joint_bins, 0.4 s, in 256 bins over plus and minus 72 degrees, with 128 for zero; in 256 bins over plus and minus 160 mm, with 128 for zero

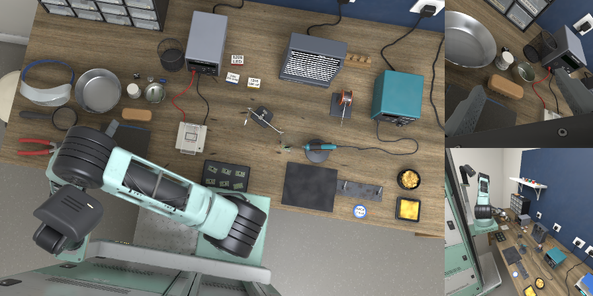R joints -74 54 17 114 -83 80 112, 434 285 1010, 89 -16 -43, 25 -62 75, 88. Torso joints 801. Camera 213 -73 2300, 17 1 -99, 16 -99 2

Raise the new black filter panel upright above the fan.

148 108 129 143 131 115 119 254 129
